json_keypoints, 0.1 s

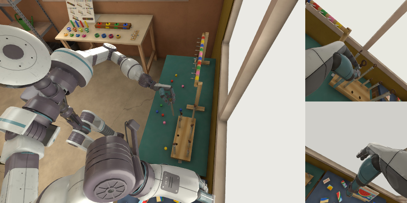R 710 -265 744, 0 0 -100, 100 0 0, 119, tips 21 -14 152, 30 130 154, 6 130 155. L 564 282 285, 52 -78 -35, -83 -55 0, 2, tips 21 -41 153, 25 -72 155, 9 -55 79. Base. Camera 717 -313 1253, -24 50 -83, 96 26 -13
{"right": {"points": [710.2, -264.8, 864.2, 641.0, -264.7, 744.0, 780.0, -264.5, 744.4], "thumb": [21.3, -13.6, 151.9], "index": [30.0, 129.6, 153.6], "middle": [5.7, 130.3, 154.5]}, "left": {"points": [501.7, 375.9, 326.3, 554.9, 276.2, 284.5, 573.1, 288.3, 284.5], "thumb": [21.2, -41.1, 152.9], "index": [24.7, -72.1, 154.9], "middle": [8.9, -54.5, 79.5]}, "base": [0.0, 0.0, 0.000]}

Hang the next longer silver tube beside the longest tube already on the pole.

{"right": {"points": [709.7, -264.0, 864.8, 640.5, -264.1, 744.6, 779.5, -263.9, 745.0], "thumb": [21.2, -13.5, 151.9]}, "left": {"points": [485.6, 434.2, 330.3, 551.2, 342.3, 288.5, 566.4, 355.3, 288.5], "thumb": [22.6, -50.6, 150.2], "index": [26.0, -62.5, 152.0], "middle": [8.9, -54.7, 79.1]}, "base": [0.0, 0.1, 0.000]}
